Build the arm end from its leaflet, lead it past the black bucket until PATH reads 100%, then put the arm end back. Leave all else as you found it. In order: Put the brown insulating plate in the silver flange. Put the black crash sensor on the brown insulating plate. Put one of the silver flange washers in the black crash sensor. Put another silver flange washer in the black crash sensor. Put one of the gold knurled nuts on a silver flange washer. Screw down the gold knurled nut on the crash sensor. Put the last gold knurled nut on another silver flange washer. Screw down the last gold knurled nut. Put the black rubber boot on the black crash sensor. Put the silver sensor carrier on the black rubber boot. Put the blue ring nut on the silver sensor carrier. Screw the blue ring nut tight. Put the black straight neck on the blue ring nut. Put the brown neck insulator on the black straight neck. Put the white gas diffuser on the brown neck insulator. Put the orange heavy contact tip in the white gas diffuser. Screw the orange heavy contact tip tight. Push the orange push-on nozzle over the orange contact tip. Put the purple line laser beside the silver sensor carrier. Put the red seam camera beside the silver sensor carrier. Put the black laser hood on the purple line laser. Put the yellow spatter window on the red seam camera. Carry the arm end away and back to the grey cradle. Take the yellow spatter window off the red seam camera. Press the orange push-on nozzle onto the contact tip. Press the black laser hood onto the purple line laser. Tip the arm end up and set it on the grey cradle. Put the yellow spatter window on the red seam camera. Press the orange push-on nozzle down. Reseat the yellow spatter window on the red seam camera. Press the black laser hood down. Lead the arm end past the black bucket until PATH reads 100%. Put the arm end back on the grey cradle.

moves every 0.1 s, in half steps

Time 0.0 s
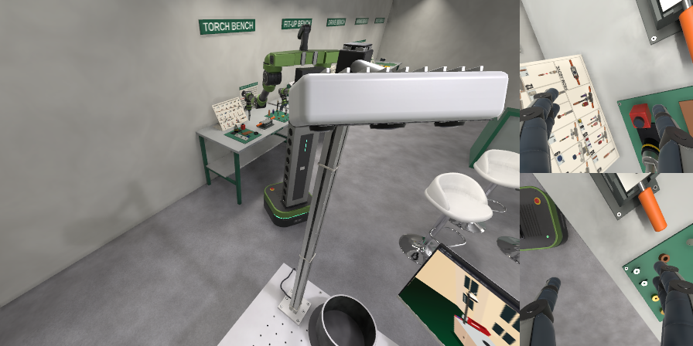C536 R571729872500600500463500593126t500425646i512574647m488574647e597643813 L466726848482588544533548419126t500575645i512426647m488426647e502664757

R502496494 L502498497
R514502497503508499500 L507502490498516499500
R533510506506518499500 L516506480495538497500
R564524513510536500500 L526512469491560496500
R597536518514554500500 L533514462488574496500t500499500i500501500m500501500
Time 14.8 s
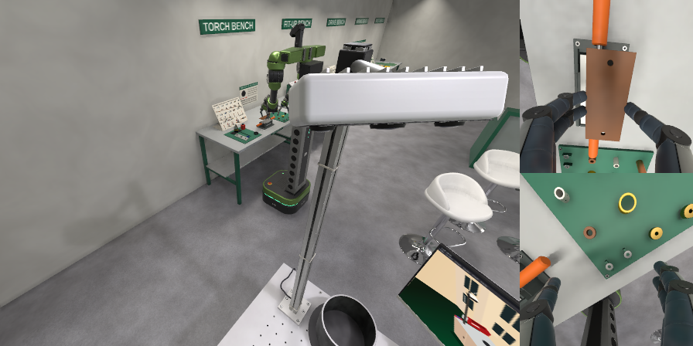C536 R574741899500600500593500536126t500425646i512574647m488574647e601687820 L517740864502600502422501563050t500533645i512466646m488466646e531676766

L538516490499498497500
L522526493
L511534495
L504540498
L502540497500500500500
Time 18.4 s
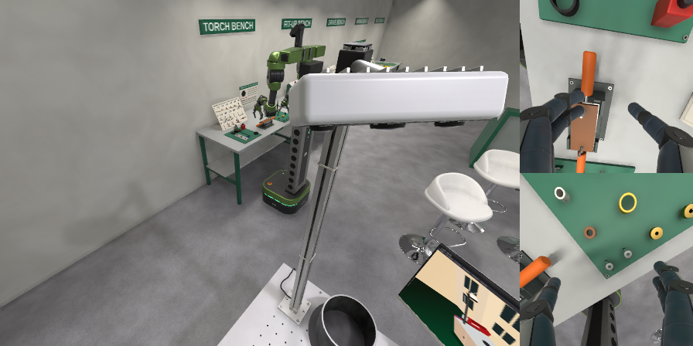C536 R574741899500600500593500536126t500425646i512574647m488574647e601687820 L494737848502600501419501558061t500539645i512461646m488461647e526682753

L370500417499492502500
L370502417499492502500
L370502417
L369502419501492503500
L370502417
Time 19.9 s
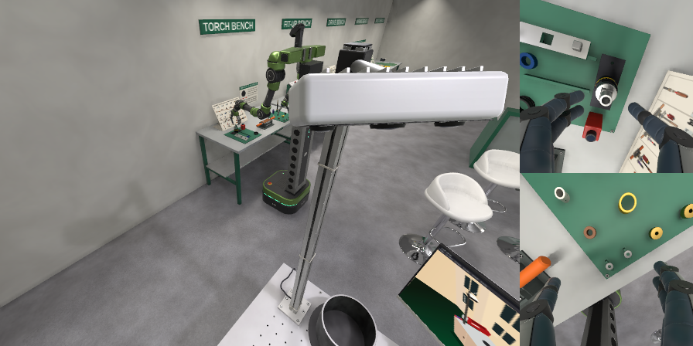C536 R574741899500600500593500535126t500425646i512574647m488574647e601687820 L435738813501600500413500549061t500540645i512461646m488461647e511683742

hold
hold
hold
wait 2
L504528498499498502500
L504558498
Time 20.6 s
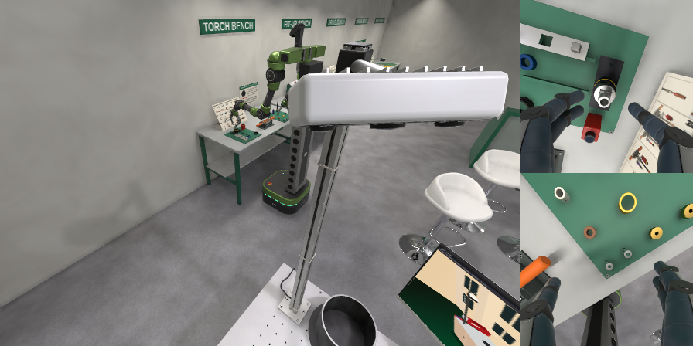C536 R574741899500600500593500536126t500425646i512574647m488574647e601687820 L434738812500600500413500549061t500540645i512461646m488461647e511683742

L504584498
L501592498
L501580498
L502564497
L502540497
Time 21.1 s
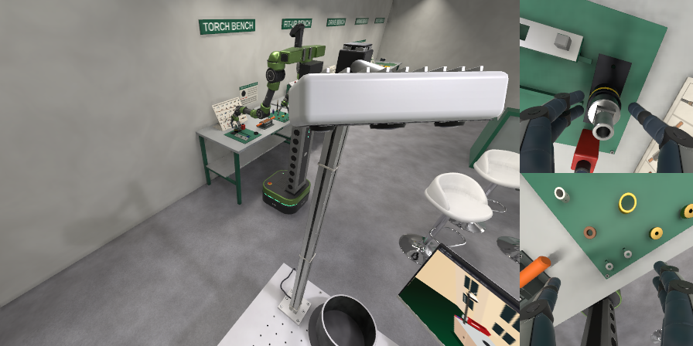C536 R574741899500600500593500535126t500425646i512574647m488574647e601687820 L435754812500600499412500548061t500540645i512461646m488461647e510682743

hold
L501508498
Lt500496500i500504500m500504500
Lt500488500i500512500m500512500
Li500512500m500512500
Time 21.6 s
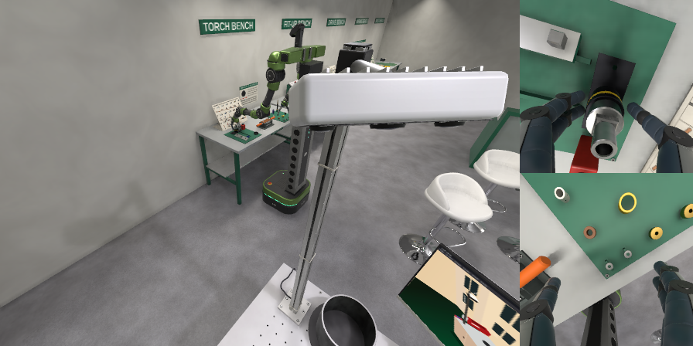C536 R574741899500600500593500535126t500425646i512574647m488574647e601687820 L435757812500600500413500548054t500536645i512465647m488464647e510682744

Lt500489500i500512500m500512500
Lt500492499i500506499m500506499
Lt500481494i500514496m500515496
Lt500470487i500523492m500524492
Lt500469486i500524491m500525491
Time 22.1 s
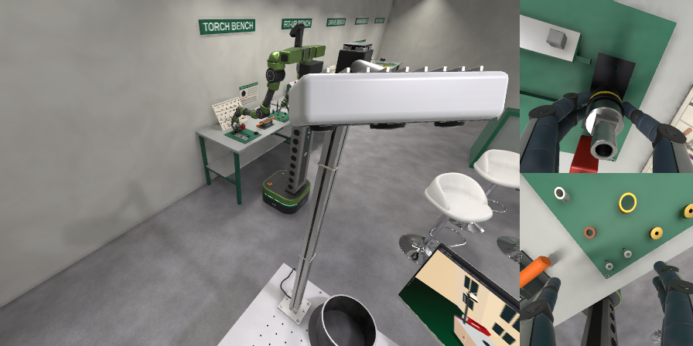C536 R574741899500600500593500535126t500425646i512574647m488574647e601687820 L435757812500600500413500548038t500527644i512472646m488471647e510682744

Lt500468486i500526491m500527491
R501498498 Lt500470487
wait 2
L501496498
L501490498
L501480498
L501470498
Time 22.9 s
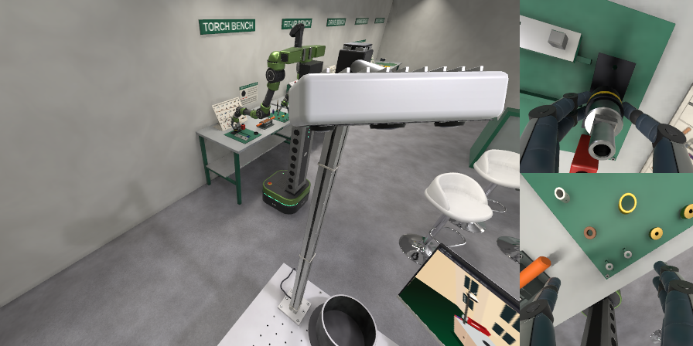C536 R574741900500600500593500536126t500425646i512574647m488574647e601687820 L435756812500600500412500548038t500527644i512472646m488471647e510682743

L501464498
L501470498
L501478498
hold
hold
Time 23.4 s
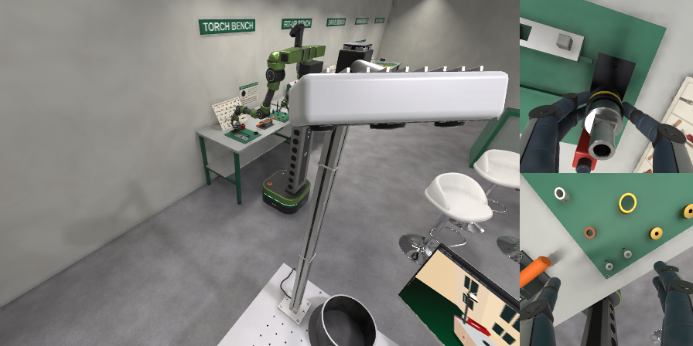C536 R574741900500600500593500535126t500425646i512574647m488574647e601687820 L435752812500600500413500548038t500527644i512472646m488471647e511683743

hold
hold
L499462497
L504428498
L518394505
L540384513
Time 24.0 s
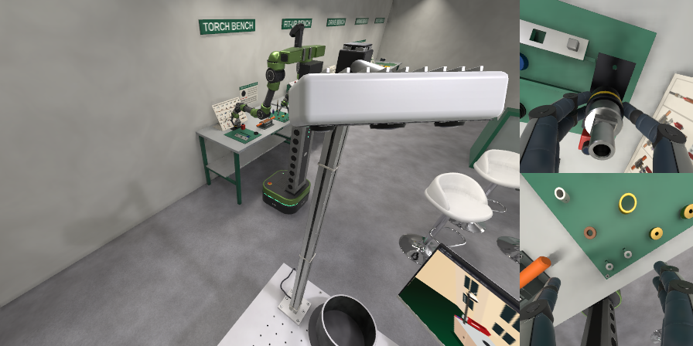C536 R574741900500600500593500536126t500425646i512574647m488574647e601687820 L436742813500600500412500548038t500527644i512472646m488471647e511683742

L573402529
L604430543499500497500
L627460552
L638478557
L643490558
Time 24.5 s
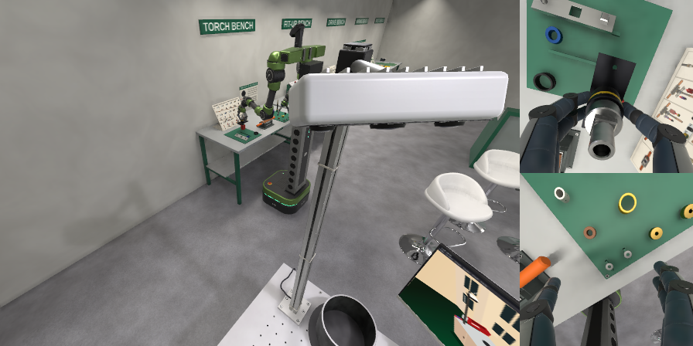C536 R574741900500600500593500535126t500425646i512574647m488574647e601687820 L456731821500600500412501548038t500527644i512472646m488471647e518685741

L644496559
L641498559
L643500558
L643500558499500497500
L644502559
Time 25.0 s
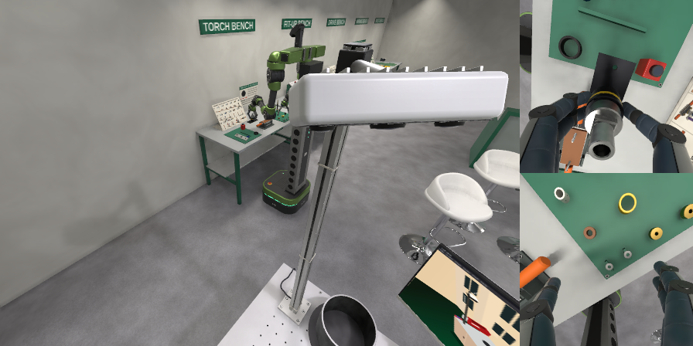C536 R574741900500600500593500536126t500425646i512574647m488574647e601687820 L483732833501600499412501548038t500527644i512472646m488471647e525685743

L643500560
L643500560
L643498558
L643500558
L639500555501498498500
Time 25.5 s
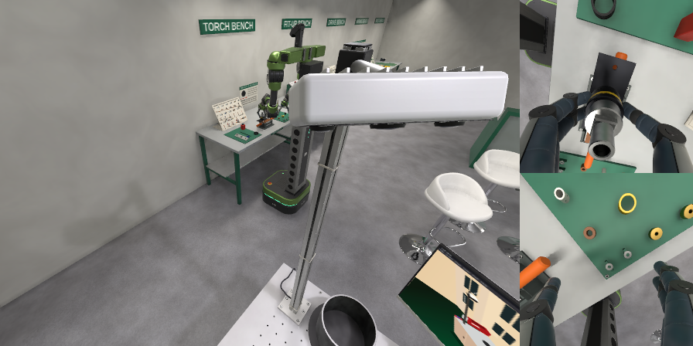C536 R574741900500600500593500535126t500425646i512574647m488574647e601687820 L510732845501600499412502548038t500527644i512472646m488471647e530684749

L633500554499498497500
L610498545
L586498533
L558496521t500471488
L538496512
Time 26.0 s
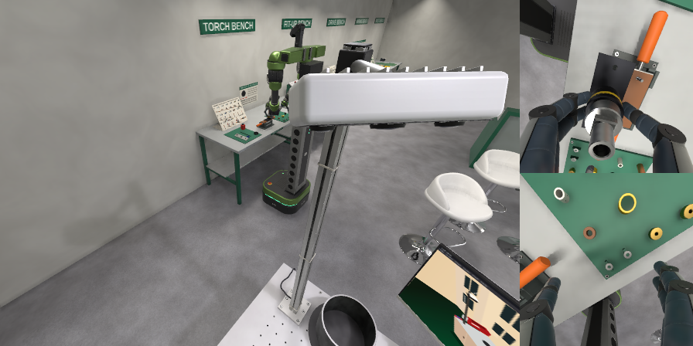C536 R574741900500600500593500535126t500425646i512574647m488574647e601687820 L529733852502600499412502547038t500527644i512472646m488471647e536680758

L523496506
hold
hold
L503494499
hold
hold
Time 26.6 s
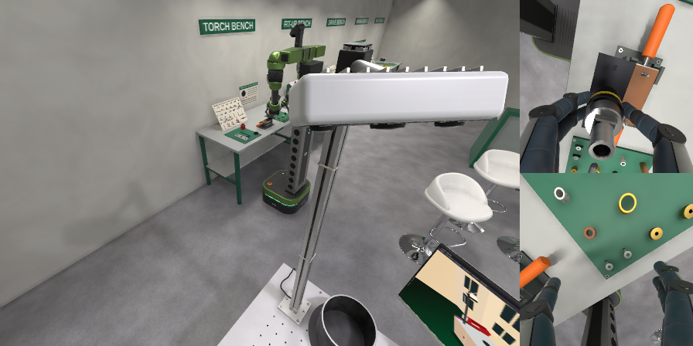C536 R574741900500600500593500536126t500425646i512574647m488574647e601687820 L531733853502600499412503547038t500527644i512472646m488471647e537680759

hold
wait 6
L480496511
L463498525
L444500539502502501500
L440502544
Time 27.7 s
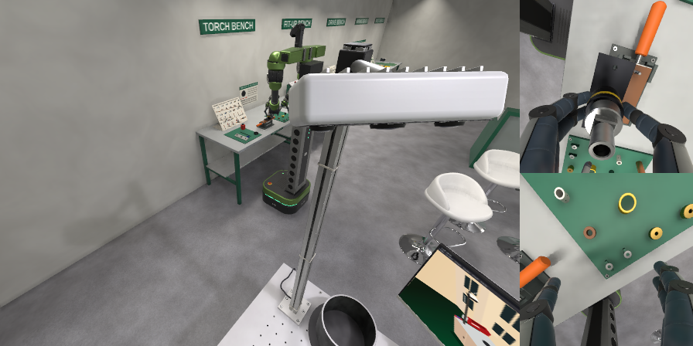C536 R574741900500600500593500535126t500425646i512574647m488574647e601687820 L527733856502600499412503548038t500527644i512472646m488471647e536678762

L445508540
L458514529
L474522516
L488530506
L496534499
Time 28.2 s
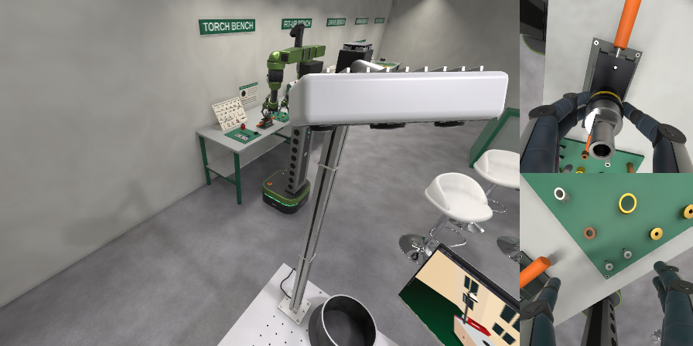C536 R574741900500600500593500536126t500425646i512574647m488574647e601687820 L519737862502600499412502548038t500527644i512472646m488471647e533675768

L499536497
L499526497
hold
hold
hold
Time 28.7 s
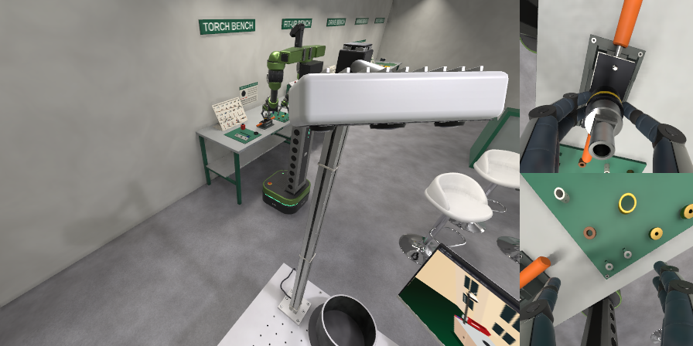C536 R574741900500600500593500536126t500425646i512574647m488574647e601687820 L519742863502600499412502548038t500527644i512472646m488471647e533675768

hold
L499498497t500485495i500514496m500514496
Lt500499500i500500501m500501500
Lt500501500i500499500m500499500
Lt500502500i500497500m500497500
Lt500503500i500497500m500497500
Lt500508500i500492499m500493499
Lt500510501i500492500m500492500
Lm500494500
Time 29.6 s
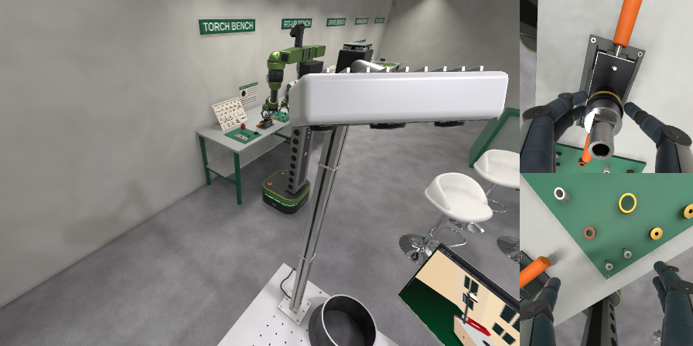C536 R574741900500600500593500536126t500425646i512574647m488574647e601687820 L519742863502600499412502548054t500535645i512464646m488464646e533675768

hold
hold
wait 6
L501480496
L501446496
L491418482502498501500
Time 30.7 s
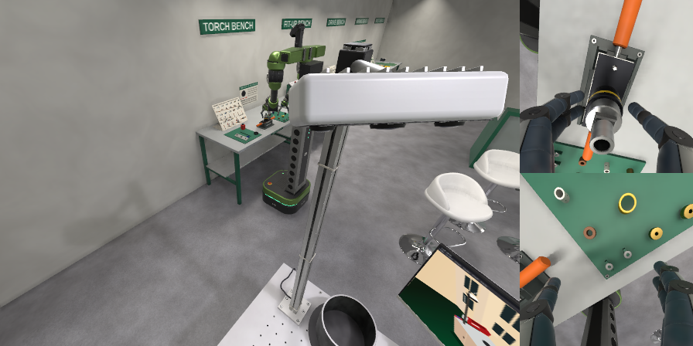C536 R574741900500600500593500535126t500425646i512574647m488574647e601687820 L519740862502600499412502548061t500540646i512461647m488461647e533675768

L474406453502492501500
L452422418500488500500
L435450390500486500500
L424478374500484500500
L418498365500484500500
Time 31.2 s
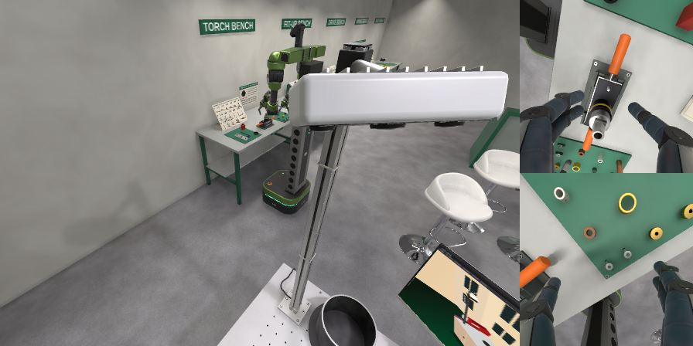C536 R574741900500600500593500536126t500425646i512574647m488574647e601687820 L510727849502600500409501542061t500540646i512461647m488461647e531681755

L418510363500484500500
L419516361499484502500
L419518361499484502500
L418518363499484502500
L416518361499484502500
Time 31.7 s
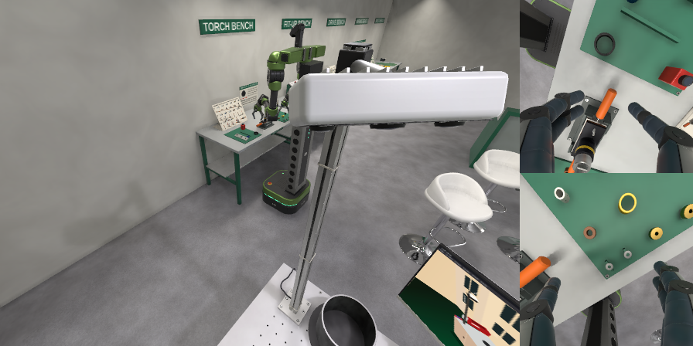C536 R574741900500600500593500535126t500425646i512574647m488574647e601687820 L495730823501600501405501533061t500540646i512461647m488461647e530687734

L416518361499484502500
L419518361499484502500
L418518363499484502500
L419518361499484502500
L418518363499482502500
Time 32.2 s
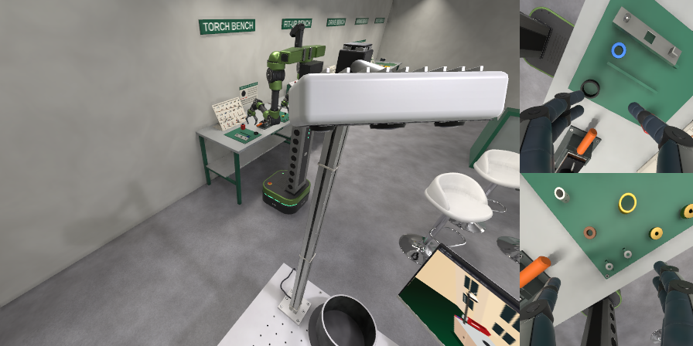C536 R574741900500600500593500535126t500425646i512574647m488574647e601687820 L478733798501600501403501523061t500540646i512461647m488461647e534688717

L418518363499482502500
L418518363499482502500
L418520363499484502500
L418518363499484502500
L420518362499484502500
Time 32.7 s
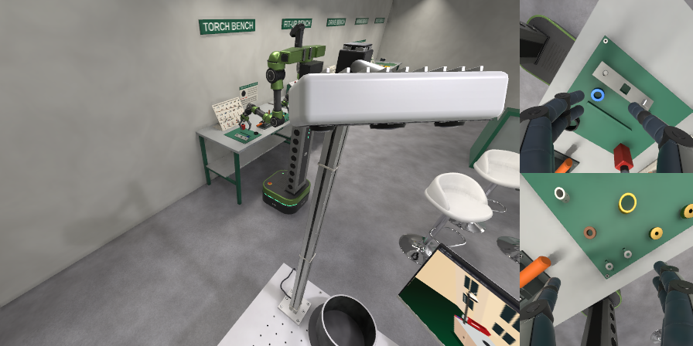C536 R574741899500600500593500535126t500425646i512574647m488574647e601687820 L462737772501600501401501512061t500540646i512461647m488461647e542688711

L418518363501484503500
L419520364499484502500
L420520366499484502500
L426518378498486503500
L436514392498488503500
